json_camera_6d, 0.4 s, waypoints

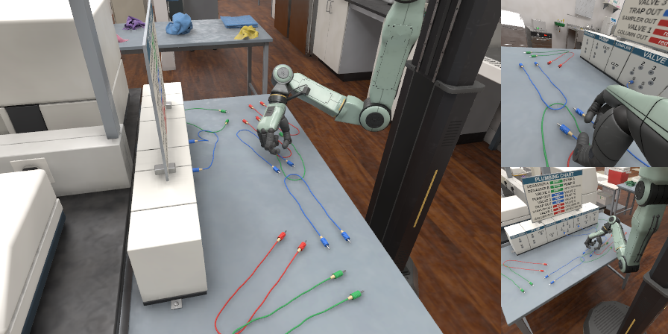R 106 -53 1177, 28 90 34, -66 44 -61, 11, tips 22 35 128, 24 78 130, 8 53 90, -13 48 80. Base. Camera 680, 0 -81 -58
{"arm": {"position": [0.106, -0.053, 1.177], "rotation": [0.701, 0.052, -0.712, -0.656, 0.440, -0.613], "gripper": 0.011, "thumb": [0.022, 0.035, 0.128], "index": [0.024, 0.078, 0.130], "middle": [0.008, 0.053, 0.090], "ring": [-0.013, 0.048, 0.080]}, "base": [0.000, 0.000, 0.000]}

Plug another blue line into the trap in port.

{"arm": {"position": [0.130, -0.021, 1.173], "rotation": [0.695, 0.056, -0.717, -0.663, 0.436, -0.609], "gripper": 0.011, "thumb": [0.022, 0.035, 0.128], "index": [0.024, 0.078, 0.130], "middle": [0.008, 0.053, 0.090], "ring": [-0.013, 0.048, 0.080]}, "base": [0.000, 0.000, 0.000]}
